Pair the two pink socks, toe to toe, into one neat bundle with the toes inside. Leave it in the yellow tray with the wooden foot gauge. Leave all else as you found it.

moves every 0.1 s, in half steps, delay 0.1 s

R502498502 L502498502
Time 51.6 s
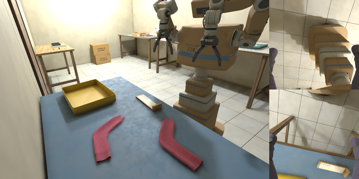C526 R547556512500600500569500428126t500426646i500574647e552482569 L601564460500600500431500572126t500575646i500426647e657486456

B501501500
B504502499
B509504498
B513506496
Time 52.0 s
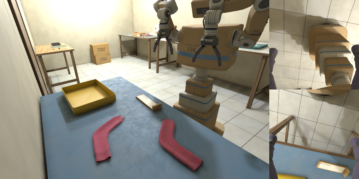C526 R547556511500600500569500428126t500426646i500574647e552482568 L600564459500600500431500572126t500575646i500426647e656486455

B517509495
B521510494
B526512493
B530514492
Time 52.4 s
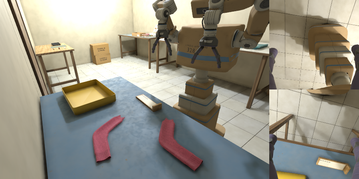C526 R543556504500600500568500427126t500426646i500574647e549482562 L596564451500600500432500573126t500575646i500426647e652486448

L500498500 B532516492
B535517491
B538518490
B541520489
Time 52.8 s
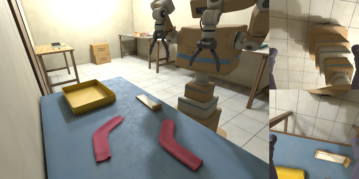C526 R536556492500600500566500425126t500426646i500574647e544482550 L587564437500600500434500575126t500575646i500426647e644486434

R500498502 B543521488
B546522487
B548522487
B549523487
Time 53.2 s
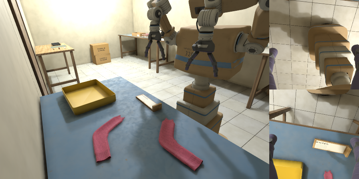C526 R527556476500600500563500423126t500426646i500574647e537482535 L576564420500600500437500577126t500575646i500426647e633486415

B549524487
B548524487
B549523487
B549523487
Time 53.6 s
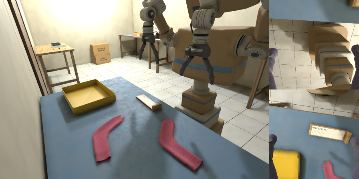C526 R516556459500600500560500420126t500426646i500574647e528482518 L563564401500600500440500580126t500575646i500426647e620486394

B548523487
B547523487
B545521488
B543520489
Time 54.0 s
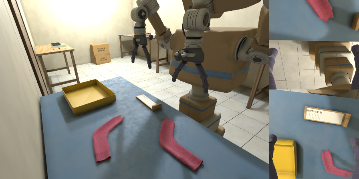C526 R504556443500600500557500418126t500426646i500574647e519482501 L549564383500600500443500582126t500575646i500426647e605486374

B540519489
B538518490
B535517491
B531515492
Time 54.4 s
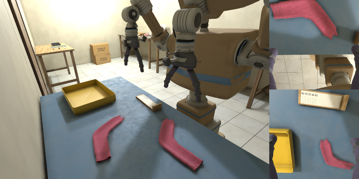C526 R494556430500600500555500416126t500426646i500574647e510482487 L537564369500600500445500584126t500575646i500426647e593486357

B527513492
B524511493
B520510495
B516508496
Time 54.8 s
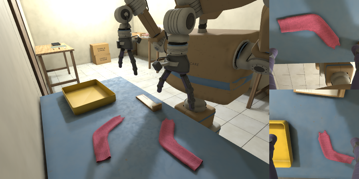C526 R487556422500600500553500415126t500426646i500574647e504482478 L529564360500600500447500585126t500575646i500426647e584486346

B511506497
B507504498
hold
hold
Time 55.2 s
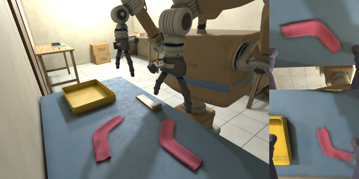C526 R484556418500600500552500415126t500426646i500574647e502482474 L526564356500600500448500585126t500575646i500426647e580486341

hold
R500502498500506498500t500512500i500488500 L490500499498502502500t500488500i500512500
R495508492502514496500 L475506497497502506500
R493522489501524492500t500511500i500489500 L461516492497502510500t500489500i500511500
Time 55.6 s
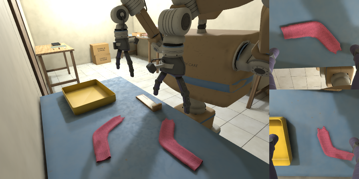C526 R484556418501600500550500413119t500432647i500567647e501483473 L524564356499600499448500586119t500568647i500432647e579486341

R492534485501530490500t500507499i500490499 L451526491496504515500t500493499i500510499
R490540483501536488500t500506500i500489500 L441532490494506517500t500494500i500511500
R490542485501536490500t500505500i500489500 L441534490494506517500t500494500i500511500
R490544483501538490500t500506500i500489500 L438536489494506519500t500494500i500512500
